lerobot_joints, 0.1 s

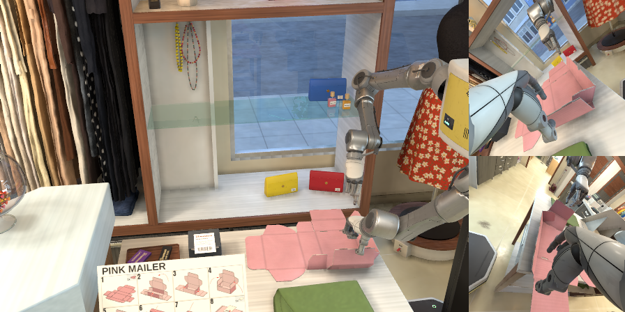R joints 30 70 -82 131 28 -30 18, 383 -192 118, 0 0 -100, 36 93 0, 46, tips 12 8 134, 16 94 135, 7 47 80, -11 44 71. L joints 71 60 -119 110 33 8 17, 517 146 149, 11 -18 -98, -1 98 -19, 30, tips 14 -16 126, 17 -78 123, 7 -47 78, -11 -43 70. Torso joints 921. Base. Camera 1058 1336 1118, -11 -89 -45, -99 13 -3
{"right_j1.pos": 29.8, "right_j2.pos": 69.6, "right_j3.pos": -82.1, "right_j4.pos": 131.3, "right_j5.pos": 27.7, "right_j6.pos": -30.3, "right_j7.pos": 17.7, "right_grip.pos": 45, "right_thumb_x.pos": 11.6, "right_thumb_y.pos": 7.9, "right_thumb_z.pos": 134.1, "right_index_x.pos": 16.2, "right_index_y.pos": 93.7, "right_index_z.pos": 135.0, "right_middle_x.pos": 6.9, "right_middle_y.pos": 47.2, "right_middle_z.pos": 80.1, "right_ring_x.pos": -10.8, "right_ring_y.pos": 43.9, "right_ring_z.pos": 71.1, "left_j1.pos": 71.3, "left_j2.pos": 60.0, "left_j3.pos": -118.8, "left_j4.pos": 109.9, "left_j5.pos": 33.3, "left_j6.pos": 7.8, "left_j7.pos": 17.4, "left_grip.pos": 29, "left_thumb_x.pos": 13.7, "left_thumb_y.pos": -15.9, "left_thumb_z.pos": 125.7, "left_index_x.pos": 17.1, "left_index_y.pos": -78.1, "left_index_z.pos": 123.3, "left_middle_x.pos": 6.7, "left_middle_y.pos": -46.9, "left_middle_z.pos": 78.3, "left_ring_x.pos": -10.6, "left_ring_y.pos": -43.3, "left_ring_z.pos": 70.0, "t1.pos": 920.7, "forward.pos": 0.0, "left.pos": 0.0, "turn_left.pos": 0.0}

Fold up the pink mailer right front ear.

{"right_j1.pos": 19.7, "right_j2.pos": 74.3, "right_j3.pos": -78.1, "right_j4.pos": 135.1, "right_j5.pos": 19.2, "right_j6.pos": -29.8, "right_j7.pos": 21.7, "right_grip.pos": 45, "right_thumb_x.pos": 11.6, "right_thumb_y.pos": 8.4, "right_thumb_z.pos": 134.1, "right_index_x.pos": 16.2, "right_index_y.pos": 93.9, "right_index_z.pos": 135.0, "right_middle_x.pos": 6.9, "right_middle_y.pos": 47.2, "right_middle_z.pos": 79.7, "right_ring_x.pos": -10.8, "right_ring_y.pos": 43.9, "right_ring_z.pos": 70.7, "left_j1.pos": 68.0, "left_j2.pos": 58.8, "left_j3.pos": -110.8, "left_j4.pos": 114.9, "left_j5.pos": 34.3, "left_j6.pos": -5.6, "left_j7.pos": 22.2, "left_grip.pos": 32, "left_thumb_x.pos": 13.4, "left_thumb_y.pos": -15.2, "left_thumb_z.pos": 126.0, "left_index_x.pos": 17.0, "left_index_y.pos": -80.6, "left_index_z.pos": 123.3, "left_middle_x.pos": 6.3, "left_middle_y.pos": -47.1, "left_middle_z.pos": 79.7, "left_ring_x.pos": -10.6, "left_ring_y.pos": -43.4, "left_ring_z.pos": 70.3, "t1.pos": 920.4, "forward.pos": 0.0, "left.pos": 0.0, "turn_left.pos": 0.0}
